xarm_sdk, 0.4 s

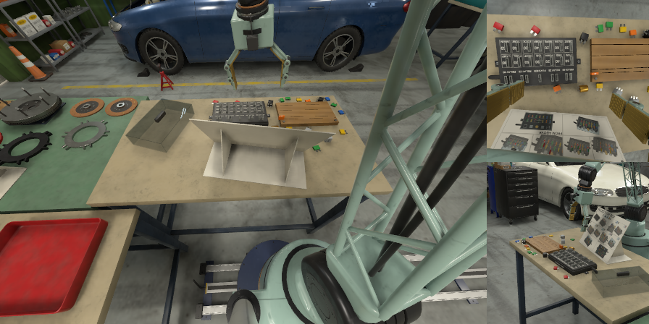R 685 119 219, 10 -15 -98, -18 -98 13, 176. Camera 53 207 583, 58 -3 -82, -4 -100 0
arm.set_servo_cartesian([685.0, 118.5, 219.3, 172.6, -7.1, -9.5])
arm.set_gripper_position(850)

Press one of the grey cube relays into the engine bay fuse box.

arm.set_servo_cartesian([678.0, 96.1, 213.8, 174.6, -8.9, -11.7])
arm.set_gripper_position(656)
